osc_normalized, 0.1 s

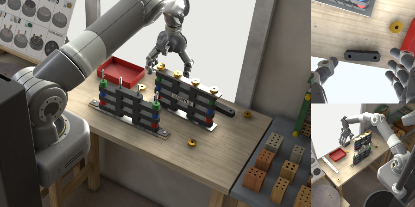R 761 35 906, -1 -1 -100, -20 98 0, 114, tips 0 -70 176, 30 68 179, 0 68 178, -30 68 178. Base. Camera -554 -716 1975, 66 40 -63, 56 -83 6

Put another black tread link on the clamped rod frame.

[0.000, 0.000, 0.000, 0.000, 0.000, 0.000, -0.51, 0.000, 0.000, 0.000, 0.000, 0.000, 0.000, 0.000, 0.000, 0.000, 0.000, 0.000, 0.000, 0.000, 0.000, 0.000]
